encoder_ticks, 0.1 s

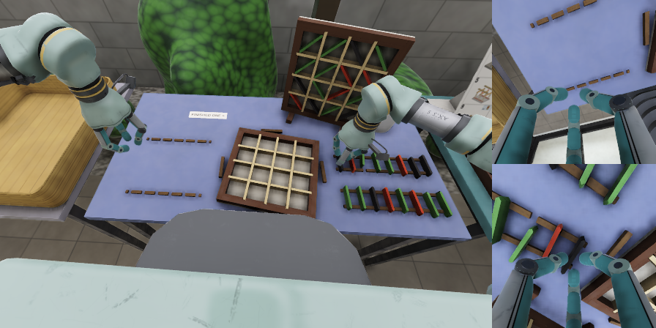R joints 68 47 -79 97 -138 104 106, 501 -278 40, 0 0 -100, -1 100 0, 20, tips 0 -18 147, 16 9 146, -16 9 146. L joints 98 65 -98 119 -121 106 -58, 414 327 176, 0 0 -100, 21 -98 0, 21, tips 0 18 147, 17 -9 147, -16 -9 147. Torso joints 378. Base. Camera 95 5 599, 54 4 -84, 7 -100 0
2819,2588,1148,3149,476,3229,3249,20,0,-18,147,16,9,146,-16,9,146,3165,2784,931,3400,674,3254,1392,21,0,18,147,17,-9,147,-16,-9,147,378,0,0,2048

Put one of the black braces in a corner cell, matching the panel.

2800,2580,1149,3135,469,3207,3251,20,0,-18,146,16,9,146,-16,9,146,3165,2784,931,3400,674,3254,1392,21,0,18,147,16,-9,147,-16,-9,147,378,0,0,2048
